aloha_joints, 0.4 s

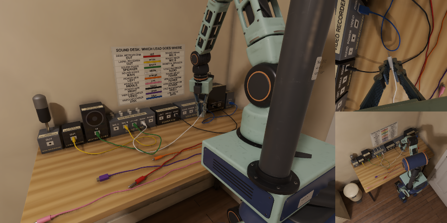R joints 9 25 -1 123 -15 27 61, 446 -111 90, 9 -14 -99, -85 -52 0, 12. Torso joints 315. Base. Camera -237 444 437, 82 -43 -36, -47 -88 -2
[0.160, 0.430, -0.022, 2.146, -0.261, 0.465, 1.069, 0.08, 0.315, 0.000, 0.000, 0.000]

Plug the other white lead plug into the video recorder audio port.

[0.250, 0.452, 0.083, 2.106, -0.293, 0.447, 0.798, 0.05, 0.315, 0.000, 0.000, 0.000]
